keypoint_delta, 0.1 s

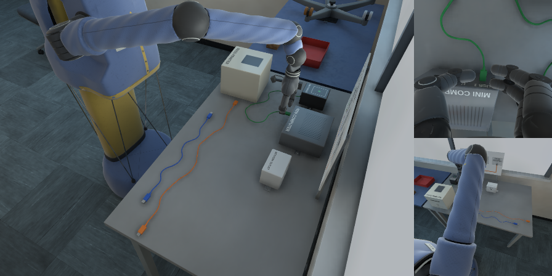R 347 903 1019, 1 100 -2, 44 1 90, 28, tips 0 -26 159, 15 24 160, -15 25 160. Base. Camera 976, -1 73 68, 100 1 0

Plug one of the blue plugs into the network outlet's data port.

R474492483498500506499500495t500500500i500501500m500500500 B500500500
